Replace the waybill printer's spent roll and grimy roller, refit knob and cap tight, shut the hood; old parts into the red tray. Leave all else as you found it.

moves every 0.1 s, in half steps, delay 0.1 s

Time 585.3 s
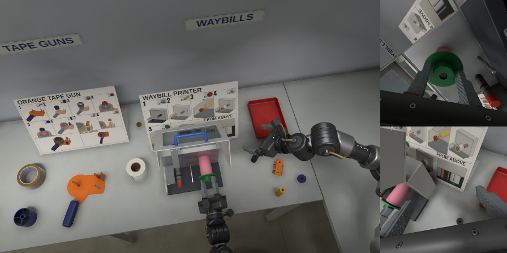C565 R558762363446571546564499577110e656722321 L514796331483500599419557486045e492787212

L500500500480500624500
L500500500478500624500e473484535
L500500500478500624500
L499500502480500624500
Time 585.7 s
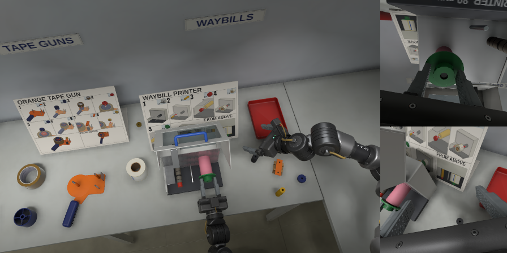C565 R558762363446571546564499577110e656722321 L514796331483500599405472484045e485785218

L500500500480500624500e479482535
L500498500479500626500
L500500500478500624500
L500500500477498626500e486480533
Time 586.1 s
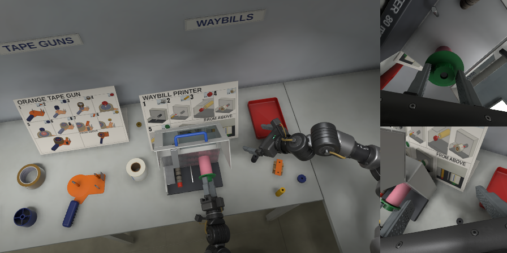C565 R558762363446571546564499577110e656722321 L514796331484500599462408494045e480781225

L500500500480498624500
L500500500480500624500e492486523
L500502500478500622500e496492511
L500498500483500604500e500500500
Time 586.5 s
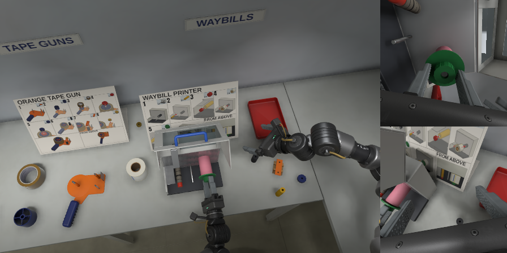C565 R558762363446571546564499577110e656722321 L514796331483500599546412508045e478778230

L500498500486500582460
L500500500492500548460
L500500500498500518460
L500500500499500502460
